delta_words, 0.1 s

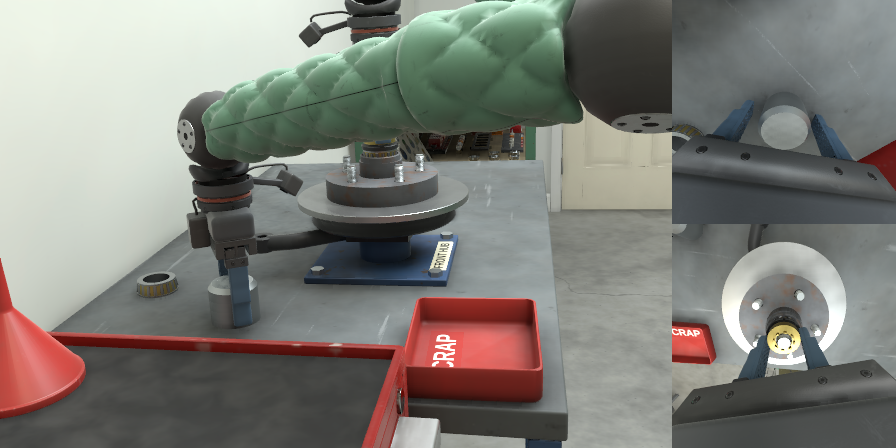R 47 186 1048, 0 100 0, -11 0 99, 42. L -145 350 876, 0 100 0, 28 0 -96, 81. Camera 373, -2 29 96, 100 7 0

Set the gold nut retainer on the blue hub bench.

R up 5 tipaway 0 close 10
